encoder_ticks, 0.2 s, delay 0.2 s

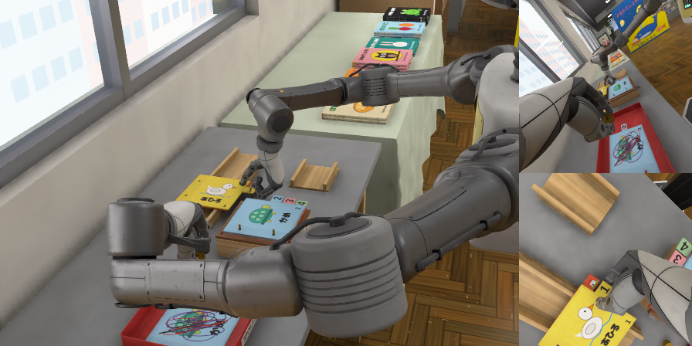R joints 55 48 -51 90 -118 86 48, 667 -209 37, 75 -1 -66, -66 1 -75, 12, tips 15 31 134, 17 71 136, 7 47 80, -11 44 71. L joints 74 89 -91 95 -18 57 89, 554 315 212, 0 -31 -95, -17 94 -30, 16, tips 16 -33 134, 26 -65 135, 7 -65 134, -11 -47 60. Torso joints 651. Base. Camera 139 1069 816, 32 -82 -47, -94 -34 -5
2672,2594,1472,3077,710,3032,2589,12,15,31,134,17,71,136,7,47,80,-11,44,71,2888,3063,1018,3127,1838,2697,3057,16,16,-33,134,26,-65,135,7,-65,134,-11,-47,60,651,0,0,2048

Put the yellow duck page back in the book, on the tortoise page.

2631,2634,1467,3219,549,2952,2697,4,16,39,132,18,62,133,7,47,80,-11,43,71,2888,3063,1018,3127,1838,2698,3057,1,10,-47,130,24,-58,133,7,-59,131,-11,-46,60,651,0,0,2048
